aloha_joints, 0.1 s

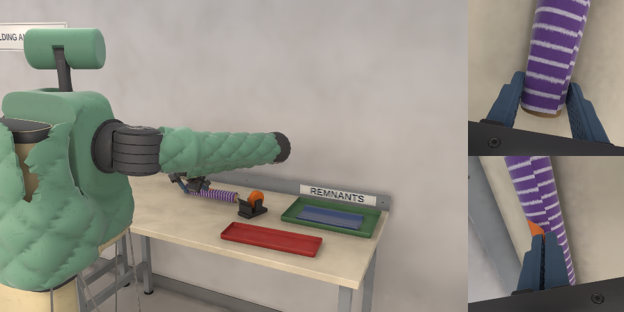R joints 82 24 -109 103 -155 72 11, 831 34 70, 75 1 -66, -66 -1 -75, 2. L joints 86 41 -112 92 81 -37 -38, 882 170 31, 32 -34 -88, -94 -1 -34, 44. Torso joints 727. Base. Camera -793 -1036 799, 84 47 -28, 49 -87 -1
[1.504, 0.720, -1.960, 1.602, 1.421, -0.652, -0.662, 0.40, 1.427, 0.414, -1.904, 1.800, -2.709, 1.250, 0.187, 0.01, 0.727, 0.000, 0.000, 0.000]

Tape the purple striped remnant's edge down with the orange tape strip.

[1.490, 0.686, -1.923, 1.511, 1.654, -0.780, -0.820, 0.37, 1.425, 0.409, -1.906, 1.780, -2.708, 1.235, 0.183, 0.03, 0.728, 0.000, 0.000, 0.000]
